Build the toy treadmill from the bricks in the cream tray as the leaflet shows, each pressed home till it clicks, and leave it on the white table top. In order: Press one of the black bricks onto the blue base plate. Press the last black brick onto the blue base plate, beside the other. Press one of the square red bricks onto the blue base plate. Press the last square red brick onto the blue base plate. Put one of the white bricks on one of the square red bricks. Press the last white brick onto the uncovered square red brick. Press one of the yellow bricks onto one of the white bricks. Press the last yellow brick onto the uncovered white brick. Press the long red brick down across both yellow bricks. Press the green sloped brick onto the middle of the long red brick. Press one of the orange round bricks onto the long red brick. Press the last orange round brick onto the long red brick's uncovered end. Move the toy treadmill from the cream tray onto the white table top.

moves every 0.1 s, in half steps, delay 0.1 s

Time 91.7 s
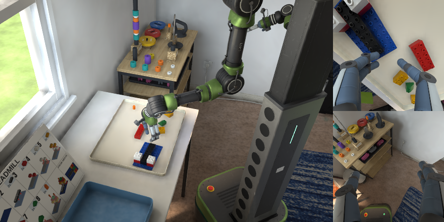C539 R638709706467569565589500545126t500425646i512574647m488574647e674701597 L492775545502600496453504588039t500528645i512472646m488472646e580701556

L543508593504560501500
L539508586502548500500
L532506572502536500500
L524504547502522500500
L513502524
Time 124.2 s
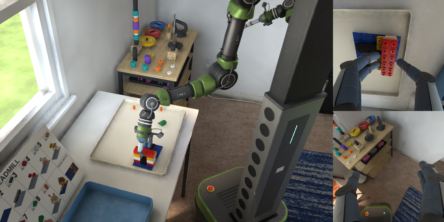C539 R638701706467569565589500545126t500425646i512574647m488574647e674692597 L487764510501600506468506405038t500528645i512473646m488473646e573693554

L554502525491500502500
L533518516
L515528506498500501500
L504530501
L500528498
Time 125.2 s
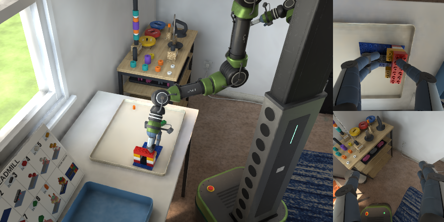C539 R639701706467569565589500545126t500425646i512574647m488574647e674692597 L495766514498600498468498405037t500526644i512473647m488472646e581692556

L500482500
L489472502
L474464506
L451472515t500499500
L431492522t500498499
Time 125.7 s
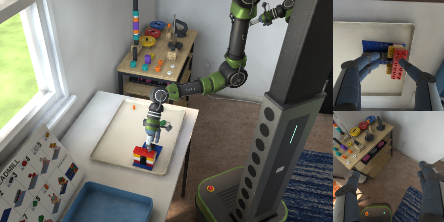C539 R638701706467569565589500545126t500425646i512574647m488574647e674692597 L492761515500600500468500405042t500532647i512473647m488472646e579693555

L426512523t500497499
L442524517
L467530510
L487530503
L498528501
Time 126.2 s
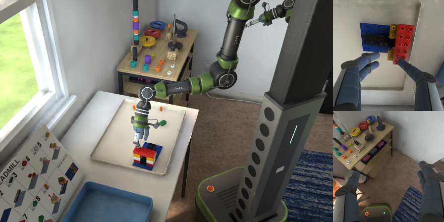C539 R638701706467569565589500545126t500425646i512574647m488574647e674692597 L480765519500600500468500405039t500529646i512473647m488472646e568692553

L502526500
L504528501t500502501
hold
L504520501t500503502
L503508503
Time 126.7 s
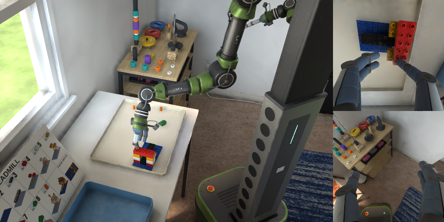C539 R639701706467569565589500545126t500425646i512574647m488574647e674692597 L479766518498600498468498405037t500527644i512473647m488472646e568692553

L504496501t500504502
L502484500
L502478499
hold
Lt500499500
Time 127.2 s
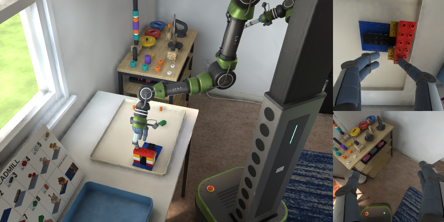C539 R638701706468569565589500545126t500425646i512574647m488574647e674692597 L479763519500600500468500405041t500530646i512473647m488472646e568692553

hold
Lt500498499
hold
L504496507t500501500i500498500m500498501
L509492521500502500500t500502500m500498500
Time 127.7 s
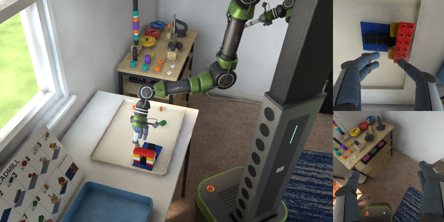C539 R638701706467569565589500545126t500425646i512574647m488574647e674692597 L480763519500600500468500405040t500529645i512473647m488472646e569692553

L522490546499506498500
L532490573497512497500
L542492597497516495500
L547496610498520493500
L550498617496524491500
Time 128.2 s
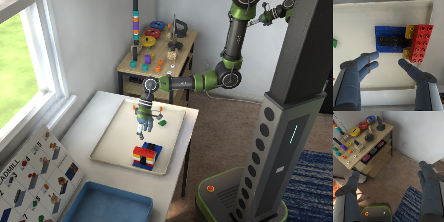C539 R638701706467569565589500545126t500425646i512574647m488574647e674692597 L486761536502600498460499408043t500531646i512471647m488470646e577693554

L551500619496526491500
L551500621496528491500
L553502620498528489500
L551506619498528489500
L551514619498526489500
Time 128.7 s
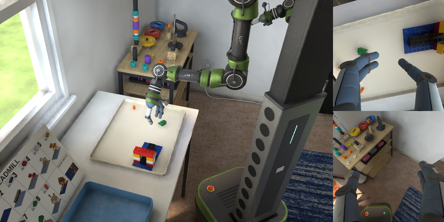C539 R638701706467569565589500545126t500425646i512574647m488574647e674692597 L497761562508599493442499419043t500531646i512471647m488470646e583692551

L546536608498524489500
L537562587500522490500
L525578559500516492500
L513576530501512494500
L506556510
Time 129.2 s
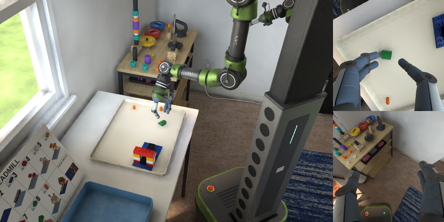C539 R638701706467569565589500545126t500425646i512574647m488574647e674692597 L505774580513599489430502428043t500531646i512471647m488470646e578693552

L502530500502504499500
hold
hold
L500500498
hold
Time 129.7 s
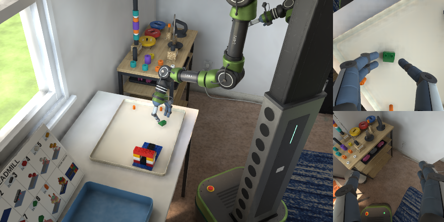C539 R639701706467569565589500545126t500425646i512574647m488574647e674692597 L505778580514599490429503430043t500531646i512471647m488470646e577693553

L500508498
L500520500
L502528499
L502532499
L502528499
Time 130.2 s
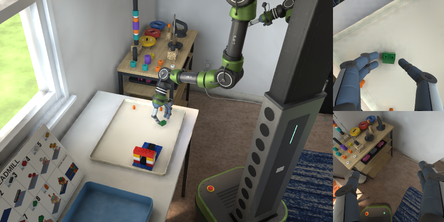C539 R638701706467569565589500545126t500425646i512574647m488574647e674692597 L505782580514598490429503429043t500531646i512471647m488470646e576693554

L500522500
L500514500
L500506498500500500500
hold
L500500498
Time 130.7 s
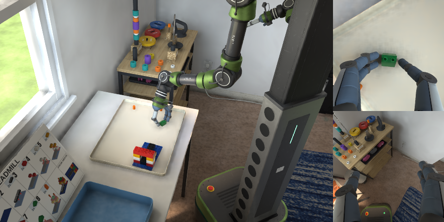C539 R638701706467569565589500545126t500425646i512574647m488574647e674692597 L505785580514598490429503430043t500531646i512471647m488470646e575693555

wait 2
Lt500495500i500506500m500505500
hold
Lt500495500
Lt500495500i500506500m500504500
Lt500495500i500506500m500504500
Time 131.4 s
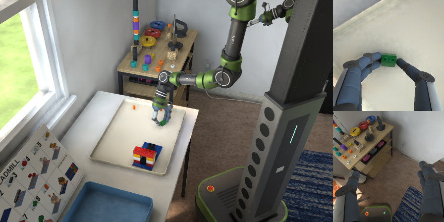C539 R638701706467569565589500545126t500425646i512574647m488574647e674692597 L505785580514598490429503430032t500525646i512477647m488475646e574693555

Lt500495500i500506500m500504500
Lt500500499i500501500m500504501
Lt500494498i500505498m500503499
Lt500484494i500514495m500511496
Lt500474489i500521492m500517493
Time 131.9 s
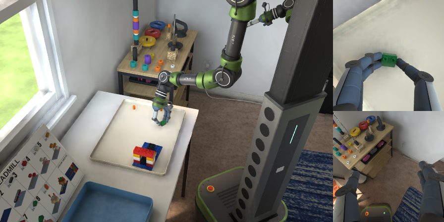C539 R638701706467569565589500545126t500425646i512574647m488574647e674692597 L505785580514598490429503430027t500523645i512479647m488478646e574693555

L502490499500500502500t500472487i500523491m500520492
L502472499501498504500
L500460492502488509500t500475489
L497458479501470515500
L493464468500452518500
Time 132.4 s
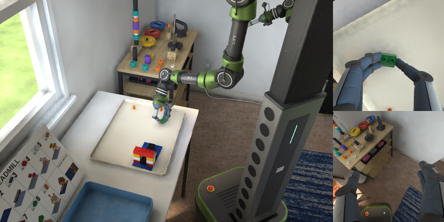C539 R638701706467569565589500545126t500425646i512574647m488574647e674692597 L505780579510599491434500425025t500521644i512479647m488478646e578693553

L491472459499440522500
L489478458499432522500
L490482456497430520500
L491484459500428518500
L491486461500428518500
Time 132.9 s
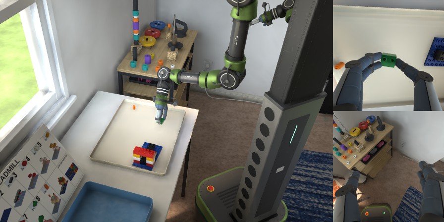C539 R638701706467569565589500545126t500425646i512574647m488574647e674692597 L502775570498600493479492403025t500521644i512479647m488478646e579693552

L493488461500428518500
L492488463502428517500
L492490465502428517500
L492490465504428515500
L492490465504428515500
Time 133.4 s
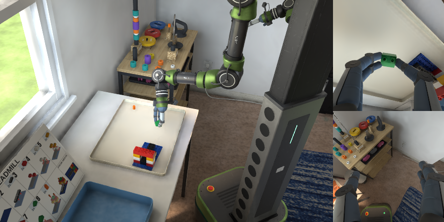C539 R638701706467569565589500545126t500425646i512574647m488574647e674692597 L500773562489599491534495406025t500521644i512479647m488478646e577693554

L493490468506428516500
L493490468506428516500
L493490469507428514500
L493490469507428514500
L493490469509428514500
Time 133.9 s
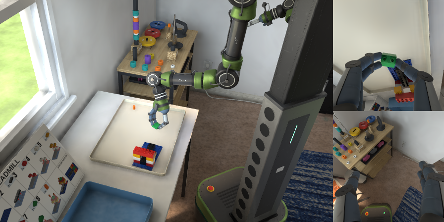C539 R638701706467569565589500545126t500425646i512574647m488574647e674692597 L498771556484598488579506438025t500521644i512479647m488478646e575693555

L493490469509428514500
L493490469509428514500
L493490469511430515500
L495490470511430515500
L495490470511428515500
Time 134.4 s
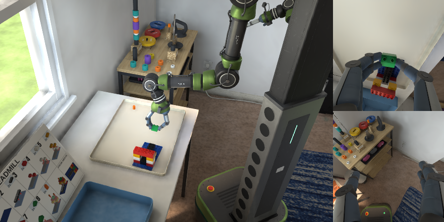C539 R638701706467569565589500545126t500425646i512574647m488574647e674692597 L496769549480597485598519489025t500521644i512479647m488478646e574693554

L495490470511428515500
L493492469513428515500
L493492469513428515500
L493490469513428513500
L493490469513430513500
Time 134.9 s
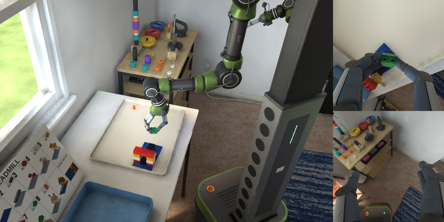C539 R638701706467569565589500545126t500425646i512574647m488574647e674692597 L494767543478596482586527543025t500521644i512479647m488478646e576693554

L493490469513430513500t500476490i500524490m500521492
L493490469513428515500
L493490469513428513500
L493490469513428513500
L493490468513428513500
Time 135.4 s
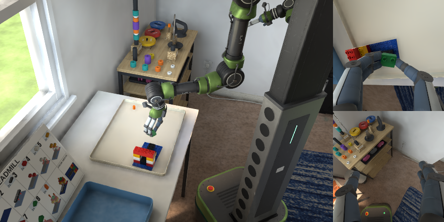C539 R638701706467569565589500545126t500425646i512574647m488574647e674692597 L492765536479596480547528584025t500521644i512479647m488479646e578693555

L493490468513428513500
L492490467513430513500
L492490467513430513500
L492490467513428513500
L492490465514428512500
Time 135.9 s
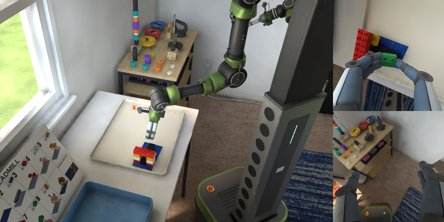C539 R638701706467569565589500545126t500425646i512574647m488574647e674692597 L490763529481596479494521598025t500521644i512479647m488479646e580692557

L492488465512428511500
L490488463512428511500
L490488463512428511500
L489488460512428509500
L489488458511428507500
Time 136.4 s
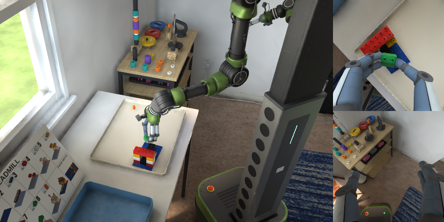C539 R638701706467569565589500545126t500425646i512574647m488574647e674692597 L488761521486597479442509581025t500521644i512479647m488479646e582692558

L488490456511428507500
L487492452509428504500
L486494449510430502500
L486500455508442500500
L491510469506458499500
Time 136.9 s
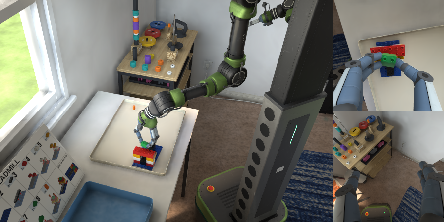C539 R638701706467569565589500545126t500425646i512574647m488574647e674692597 L485759511495598481409503541025t500521644i512479647m488479646e579693556

L496516483504476499500
hold
L501504496
hold
hold
L502504500499496494500
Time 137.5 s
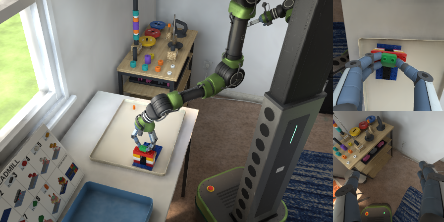C539 R638701706467569565589500545126t500425646i512574647m488574647e674692597 L485761509497598483405503531025t500521644i512479647m488479646e577693555

L500508500498492489500
L500510500498492489500
L500508500t500476491m500522491
L500508500500498498500
L500508498
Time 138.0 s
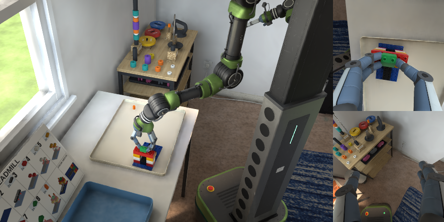C539 R638701706467569565589500545126t500425646i512574647m488574647e674692597 L485763509503598482404508527025t500521644i512479647m488479646e575693554

L502508499
L502508499
L502512499
L502516499
hold
